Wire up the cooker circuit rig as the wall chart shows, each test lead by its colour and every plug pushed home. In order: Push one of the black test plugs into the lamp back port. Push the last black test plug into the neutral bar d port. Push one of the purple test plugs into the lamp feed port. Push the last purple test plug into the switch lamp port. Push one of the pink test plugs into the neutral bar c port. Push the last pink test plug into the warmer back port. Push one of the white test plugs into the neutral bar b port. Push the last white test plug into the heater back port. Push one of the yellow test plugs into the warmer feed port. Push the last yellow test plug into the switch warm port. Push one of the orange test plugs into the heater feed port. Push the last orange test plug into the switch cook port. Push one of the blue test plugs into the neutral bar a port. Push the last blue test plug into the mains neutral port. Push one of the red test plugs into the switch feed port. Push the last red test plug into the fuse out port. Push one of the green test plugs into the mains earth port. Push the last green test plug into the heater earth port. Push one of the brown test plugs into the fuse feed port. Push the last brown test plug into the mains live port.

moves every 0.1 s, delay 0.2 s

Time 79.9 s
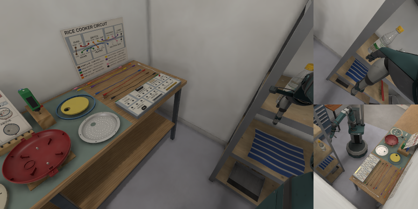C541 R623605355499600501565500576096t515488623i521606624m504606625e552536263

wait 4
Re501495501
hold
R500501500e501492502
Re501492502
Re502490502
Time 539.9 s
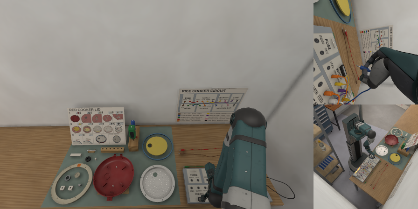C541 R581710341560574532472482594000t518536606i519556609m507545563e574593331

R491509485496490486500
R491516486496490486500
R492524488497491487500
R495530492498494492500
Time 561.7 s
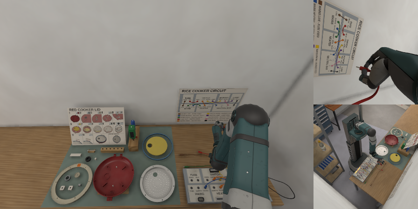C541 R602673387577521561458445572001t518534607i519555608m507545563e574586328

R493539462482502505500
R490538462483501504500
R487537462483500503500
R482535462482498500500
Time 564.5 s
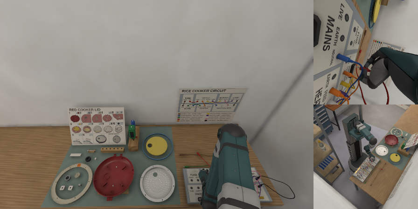C541 R583729345573553542450500587001t518535607i519555609m507545563e573618336

R499514501496503507500
R499511500497502505500
R499507501498501503500
R499504501
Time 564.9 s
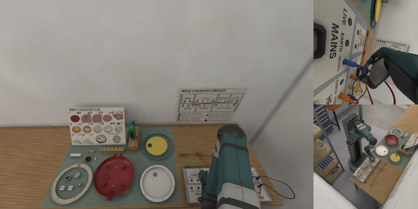C541 R582735345570561537453500588001t518535607i519555609m507545563e573619336

R500503500
R500503499
R500502499
R499501499
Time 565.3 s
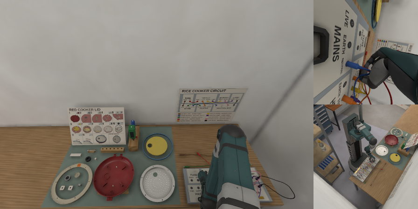C541 R582737345569563536454500589001t518535607i519555609m507545563e573619336

R499501498
R499501497
hold
R499501498
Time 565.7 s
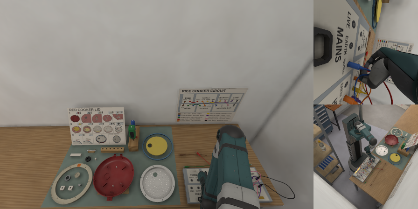C541 R582737345569563536454500589001t518535607i519555609m507545563e573620336

R499501498
hold
R500502499
R500503500
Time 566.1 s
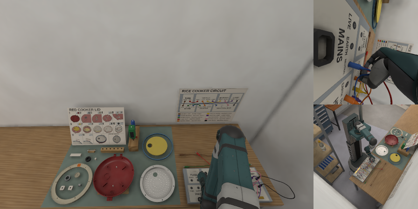C541 R581737344569562536454500589001t518535607i518556609m507545563e572621336

R500503501
hold
hold
hold
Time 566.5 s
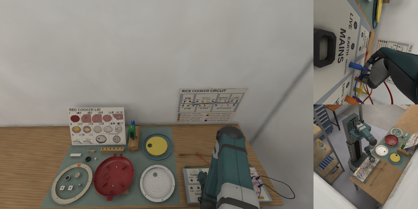C541 R582738345569563536454500589000t518535607i519555609m507545563e572621336

hold
hold
hold
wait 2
R500502499500501501500
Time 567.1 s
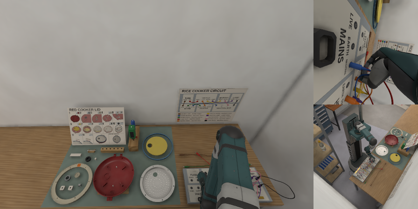C541 R582738345569563536454500589000t518535607i519555609m507545563e572621336

R501503498499502502500
R500505498
R500507498
R499509498
R500510498
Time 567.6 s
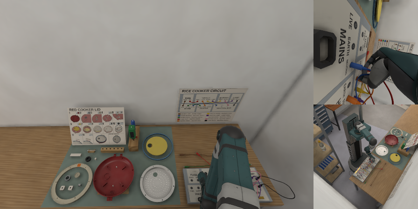C541 R582739344568564535455500589000t518535607i519555609m507545563e573622336

R500510498
hold
hold
R500504499
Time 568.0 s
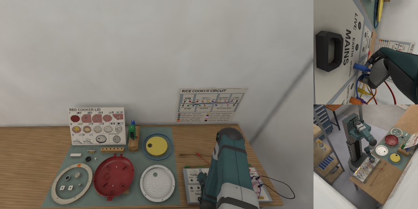C541 R582741344568564535455499589000t516536606i518556609m507545563e573624336

R500503499
R500501499
R500500499500500500500
R500499499
hold
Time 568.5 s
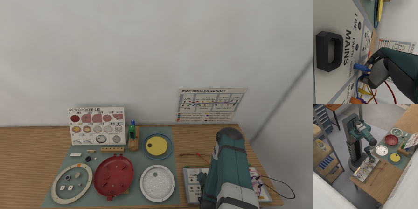C541 R582741344568564535455500589000t516535607i518556609m507545563e573623336

hold
Rt504519488i505481486m500499501
R500500499t502510494i502492492m500499505
Rt501498499i500505497m500497508
Rt501492500i499510499m500499507
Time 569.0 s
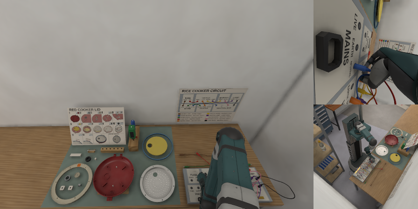C541 R582741344568564535455500589000t516535607i518556609m507544564e573623336

R500500500t501491501i499511500
Rt501491501i499507501m500500502
Ri500502500m499500504
Rt500497500
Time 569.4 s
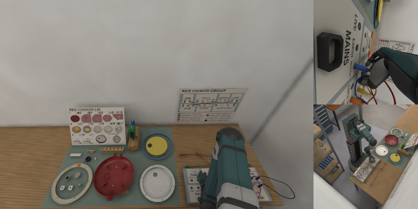C541 R582741344568564535455500589013t517527607i517567608m507543571e573623336

Ri500499500
hold
Rt500501500
Rt500502500
R496498498500499500500m501501500
R489494494500497500500t500502500
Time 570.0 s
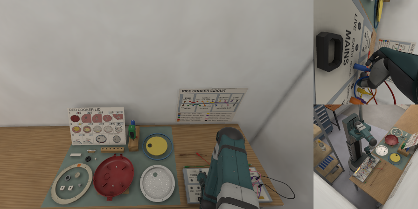C541 R582741344568564535455500589015t517525607i517566608m506543574e573623336

R486484493500496500500
R489473496500497500500t501502499
R494464501500498500500m499500500
R499458505
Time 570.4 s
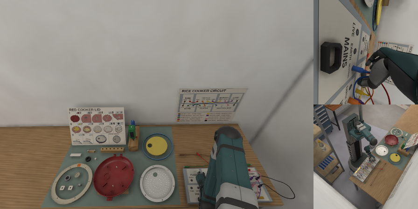C541 R577736342567564537452500587013t517527607i517566608m507544574e569618337

R502455507t500501500
R503454508500501501500t499500500
R504458510501504505500
R505464514501507510500
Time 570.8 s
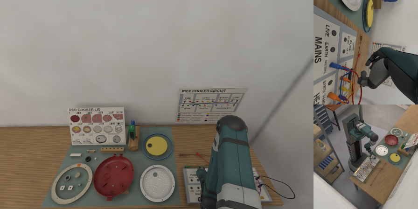C541 R577719344566565538451500587012t518528606i517566608m506544574e568597334

R505476515502510514500
R505489514502511515500
R504497513502511515500
R503500513501511515500
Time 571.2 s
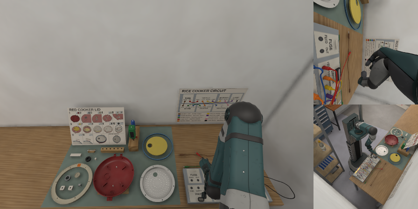C541 R578706349559574532461491592012t517528606i517566608m506544574e567581328

R503501512501511515500
R503501512502512515500
R503500512502512515500
R504500512502512515500
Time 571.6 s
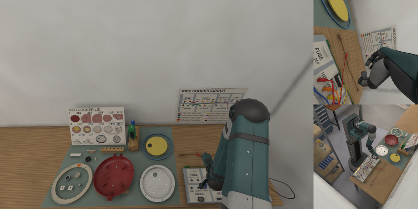C541 R579707354547585525479483596012t517528606i517566608m506544574e568577325

R504501511502512515500
R504501512502512514500
R503501512502512514500
R503501512502512514500
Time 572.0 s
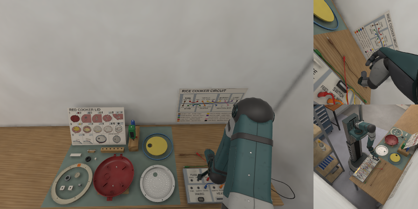C541 R580707359531593521501477597012t517528606i517566608m506544574e569575324

R503501511502512514500
R504501511502512514500
R504501511502513514500
R504501512502513514500
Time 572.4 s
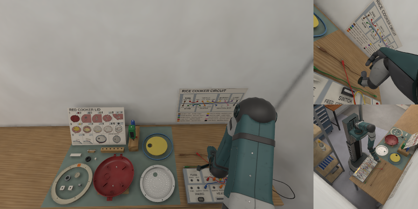C541 R581708364515597520522477595012t517528606i517566608m506544574e570575323

R504502511502513514500
R504504511502513514500
R504509511502513514500
R504516512502513513500
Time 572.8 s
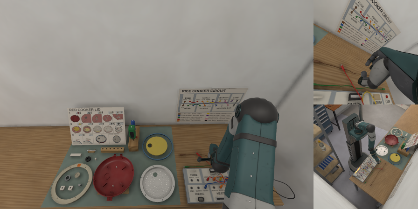C541 R582709369499598522544481588012t517528606i517566608m506544574e571576323

R504525512502513513500
R505534513502513513500
R505539512502513513500
R504540511502512512500
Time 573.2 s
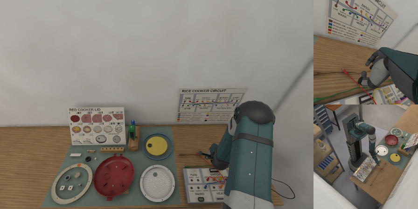C541 R583717374484595526563490577012t517528606i517566608m506544574e573585328

R503533509502510509500
R503523506501507506500
R502512503501504503500
hold
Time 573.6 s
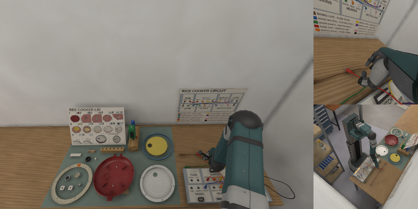C541 R584732379474591532575499566012t517528606i517566608m506544574e575599332

hold
hold
hold
hold
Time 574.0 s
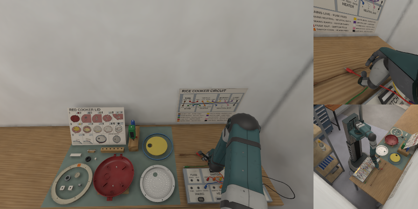C541 R584734379473591533577500564012t517528606i517566608m506544574e575600333

R496508507501500501500
R492516514502500502500
R488523521503500503500
R486525524504500503500
R488526520504500503500
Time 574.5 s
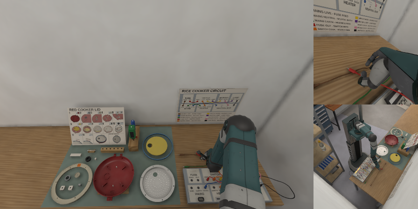C541 R581739385471589535577500564012t517528606i517566608m506544574e573607335

R492525514503500502500
R496520507
R499513502
hold
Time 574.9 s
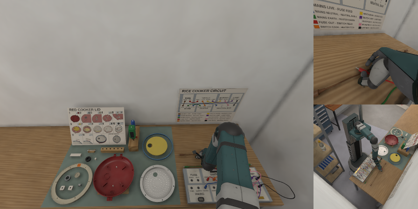C541 R577749391468587538577500564012t517528606i517566608m506544574e570618337

hold
hold
Rt500504500i500495500
hold
